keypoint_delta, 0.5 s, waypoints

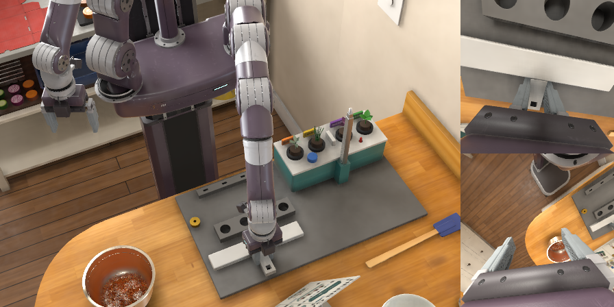R -445 1148 1051, 0 100 0, 100 0 -4, 94. L 17 1492 864, 0 100 0, 92 0 40, 29. Base. Camera 1519, -4 77 64, 100 5 0

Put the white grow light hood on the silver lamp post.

R500500499 L527433550472500490526500514 B500500500
